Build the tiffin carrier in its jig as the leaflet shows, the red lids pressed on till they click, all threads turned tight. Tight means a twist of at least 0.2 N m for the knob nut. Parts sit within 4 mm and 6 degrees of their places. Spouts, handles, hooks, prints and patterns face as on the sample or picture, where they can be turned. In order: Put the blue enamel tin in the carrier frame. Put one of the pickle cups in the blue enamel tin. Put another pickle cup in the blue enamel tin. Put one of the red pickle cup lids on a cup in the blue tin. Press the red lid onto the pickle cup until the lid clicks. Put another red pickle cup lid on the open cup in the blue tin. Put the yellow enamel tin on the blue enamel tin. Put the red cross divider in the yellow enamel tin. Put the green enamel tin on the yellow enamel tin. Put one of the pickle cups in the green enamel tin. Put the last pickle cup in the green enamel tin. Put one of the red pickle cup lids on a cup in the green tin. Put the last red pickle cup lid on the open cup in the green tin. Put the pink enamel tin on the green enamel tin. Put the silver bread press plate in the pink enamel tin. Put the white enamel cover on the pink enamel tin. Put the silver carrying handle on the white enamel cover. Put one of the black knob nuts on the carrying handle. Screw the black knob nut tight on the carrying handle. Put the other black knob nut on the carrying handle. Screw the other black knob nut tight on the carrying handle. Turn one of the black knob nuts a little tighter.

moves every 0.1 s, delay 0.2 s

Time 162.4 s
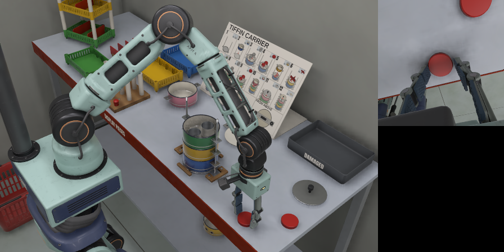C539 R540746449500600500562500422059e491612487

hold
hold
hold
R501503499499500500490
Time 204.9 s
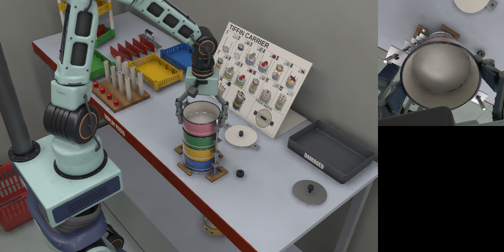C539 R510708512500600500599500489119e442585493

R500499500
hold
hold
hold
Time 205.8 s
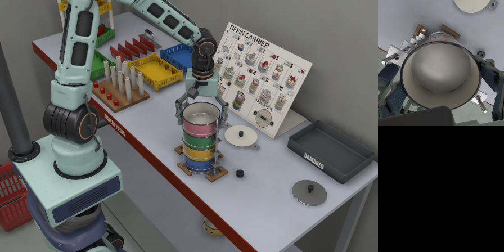C539 R510709512500600500599500490119e443585493

hold
hold
hold
R500498500
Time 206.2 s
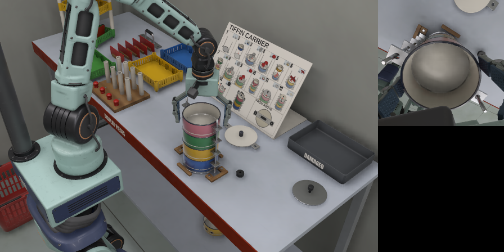C539 R510709512500600500599500490138e443585493

R500490500
R500480499
R499470499
R500466500
R500472500
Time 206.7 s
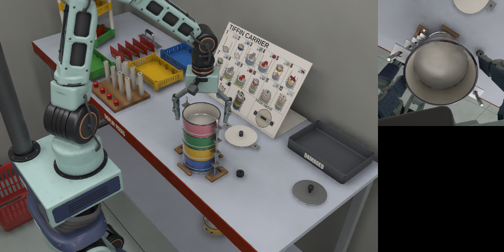C539 R510705512500600500599500490138e441584490

R500483500
R500493500
hold
hold
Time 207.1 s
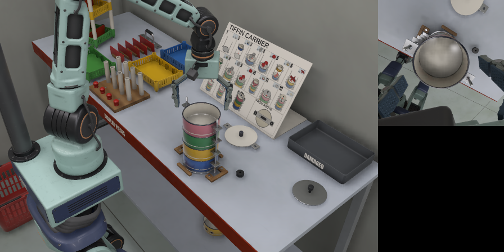C539 R510693512500600500599500490138e437582483

R502492499500500500460
R507484497500500500460
R520484491500501500460
R535490485500503500460
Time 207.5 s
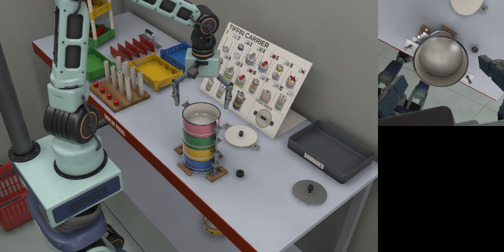C539 R510691512500600500599500490137e437582483

R544495482500503500460
R547497481500503500460
R547498480500504500460
R547499480500504499463e535518519
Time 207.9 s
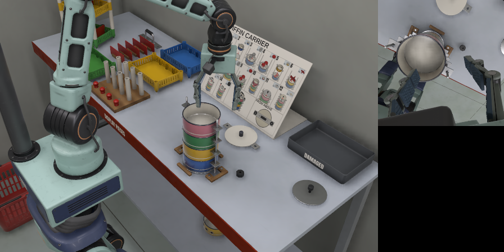C539 R523686506500600500599500486088e443584488

R546503480500503499500
R545507481500503499500
R543516482500504499500
R541524483500504499500
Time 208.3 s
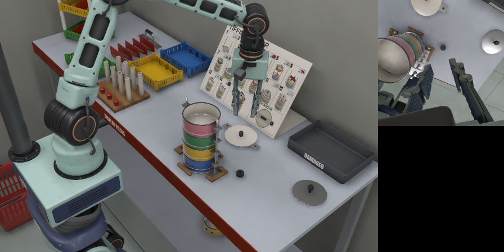C539 R544686497499600500598501481036e459592496

R537531485500504499500
R534535486500504499500
R533537487500504498500
R533537487500504498500
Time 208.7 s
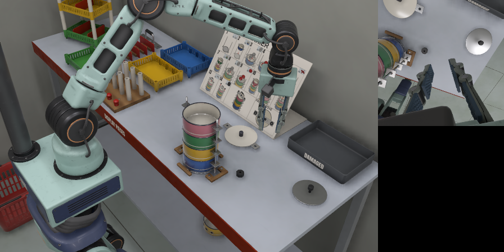C539 R561696490499600500597501476036e477603498

R533537487500503499500
R533537486500503499500e531538494
R533537486500504499500
R532536487500504499500
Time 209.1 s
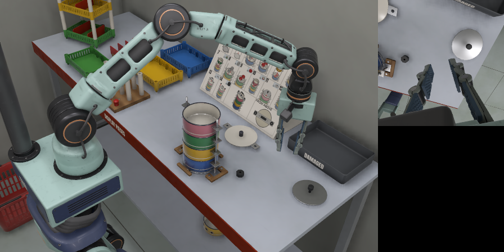C539 R575712483499600500596501471036e492618495

R530533488500503499500
R526529490500503498500
R519521493
R512512496500501499500
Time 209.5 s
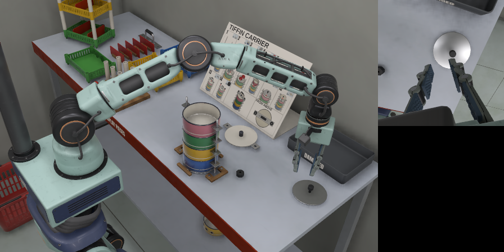C539 R590729477499600500594501465036e507641487

R506505499500501499500
hold
hold
hold
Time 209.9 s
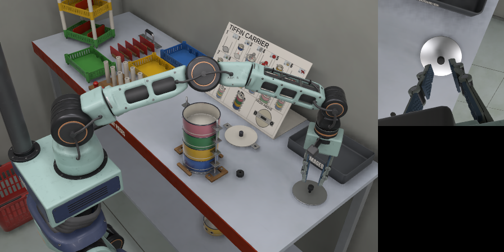C539 R595734475499600500593501463036e509646485

R500506501
R501513502
R501519502
R501521501
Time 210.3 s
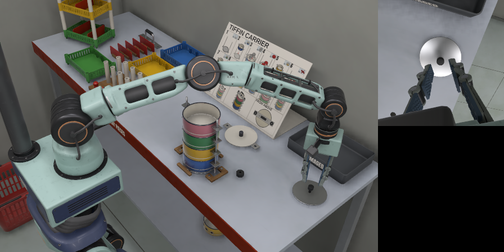C539 R595735475500600500593500463036e509646485

R500518500
R500512500
R500506500
hold
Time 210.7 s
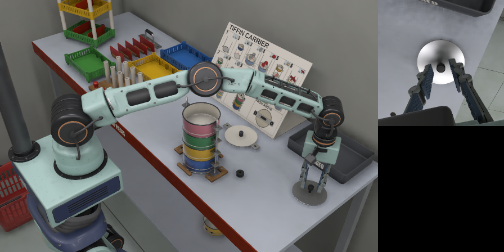C539 R595743476500600500593500463036e510650485

R500500500
hold
R500500500500500500464
hold
hold
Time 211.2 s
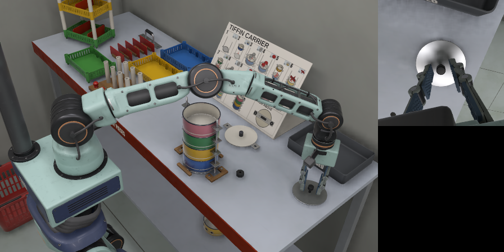C539 R595745476500600500593500463036e510651485

hold
hold
hold
hold
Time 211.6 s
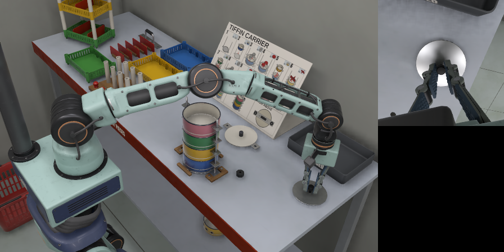C539 R595745476500600500593500463016e510651485

hold
R500491501
R498480501
R493466503
R486459505
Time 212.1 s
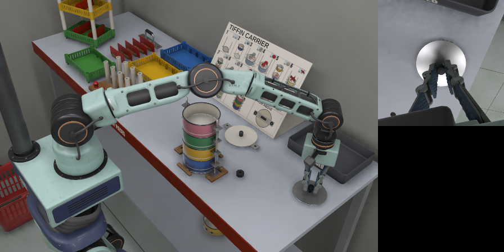C539 R595743476500600500593500463016e510650485

R476457510e479457520
R468461513
R465463515
R463464515
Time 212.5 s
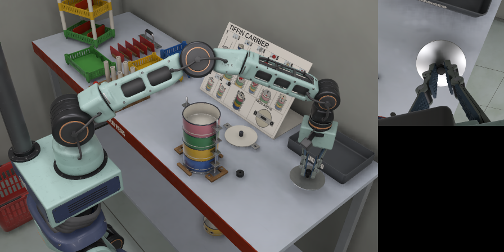C539 R589727478501600500593499463016e504635490

R463465515
R463465515
R463465515
R463465515
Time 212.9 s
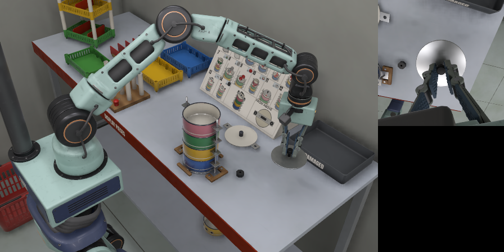C539 R572709486501600500593499463016e485611498

R463465515e463473505
R463465515
R463465516
R463465515
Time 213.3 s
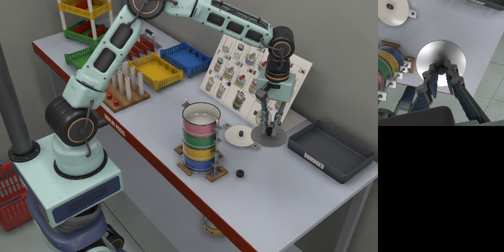C539 R558696492501600500593499463016e472601500

R461468516
R459472517
R456479518500500502500
R454487519
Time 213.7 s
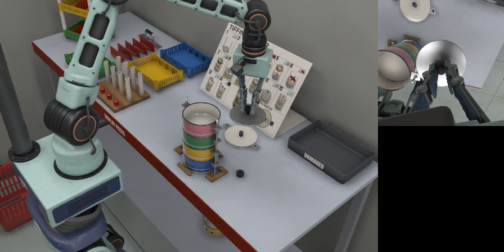C539 R541681499501600500593499463016e455590496

R453496520
R453505520
R464520515
R476531511
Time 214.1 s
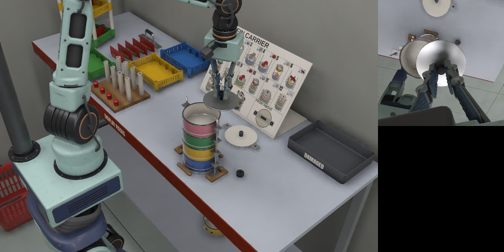C539 R522675507500600500593500463016e439582485

R489528506
R496519502
R500509500
hold
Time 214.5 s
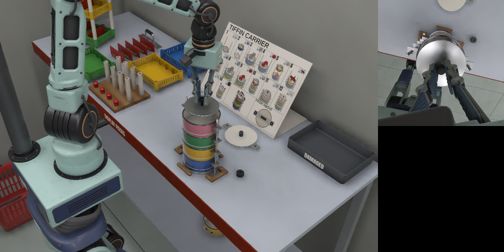C539 R510686512500600500593500463016e435581481

hold
hold
R500507499
R500515499
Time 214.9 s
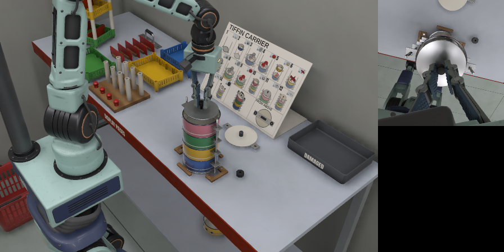C539 R510688512500600500593500464016e436581482

R500521500e504503515
R500523500
R500522500
R500518500
